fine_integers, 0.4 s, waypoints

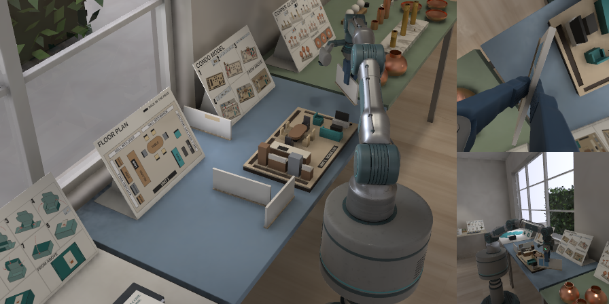R 380 -654 140, -2 4 -100, 70 71 2, 7. Base. Camera -412 1600 1463, 42 -69 -58, -86 -51 -1
38046,-65421,13993,-11801,-28798,-473,693,0,0,0

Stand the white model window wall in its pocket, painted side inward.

39222,-61866,16102,-20839,-22523,-710,22,0,2,-1
